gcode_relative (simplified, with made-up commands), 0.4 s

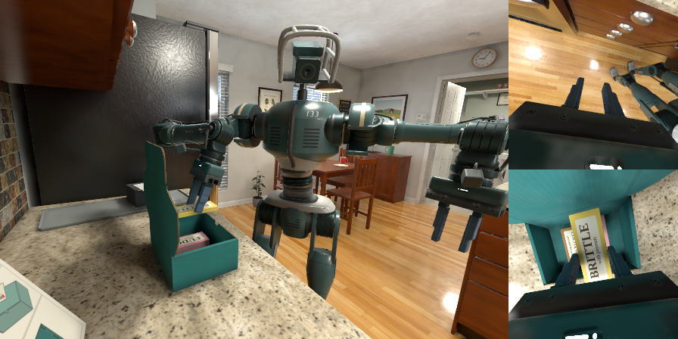R 447 -176 1045, 30 -19 -93, -52 -86 1, 52. L 370 403 1049, 9 -11 -99, -54 -84 5, 34. Base. Camera 928 211 1266, -90 -40 -19, -41 91 3

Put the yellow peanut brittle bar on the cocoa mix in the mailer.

T1 G91 G1 X36.4 Y44.3 Z-7.3 A0.0 B0.0 C0.0 S47.7
